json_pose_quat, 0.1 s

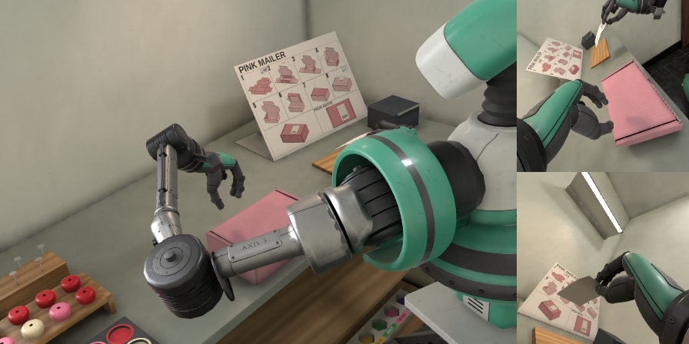R 514 -115 170, 98 6 -18, 18 5 98, 0, tips 15 40 124, 24 51 125, 6 52 125, -10 43 56, -22 42 51. L 478 293 158, 3 -8 -100, -43 90 -8, 34, tips 15 -22 124, 23 -71 126, 7 -71 125, -10 -40 66, -21 -39 60. Base. Camera -503 613 808, 80 -33 -50, -42 -90 -9
{"right": {"position": [0.514, -0.115, 0.170], "rotation": [0.447, 0.514, 0.571, 0.459], "gripper": 0.000, "thumb": [0.015, 0.040, 0.124], "index": [0.024, 0.051, 0.125], "middle": [0.006, 0.052, 0.125], "ring": [-0.010, 0.043, 0.056], "little": [-0.022, 0.042, 0.051]}, "left": {"position": [0.478, 0.293, 0.158], "rotation": [0.006, -0.220, 0.975, -0.041], "gripper": 0.034, "thumb": [0.015, -0.022, 0.124], "index": [0.023, -0.071, 0.126], "middle": [0.007, -0.071, 0.125], "ring": [-0.010, -0.040, 0.066], "little": [-0.021, -0.039, 0.060]}, "base": [0.000, 0.000, 0.000]}

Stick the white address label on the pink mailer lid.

{"right": {"position": [0.498, -0.060, 0.167], "rotation": [0.447, 0.506, 0.577, 0.460], "thumb": [0.016, 0.047, 0.122], "index": [0.023, 0.048, 0.124], "middle": [0.005, 0.049, 0.123], "little": [-0.021, 0.042, 0.051]}, "left": {"position": [0.478, 0.292, 0.158], "middle": [0.006, -0.071, 0.125]}}
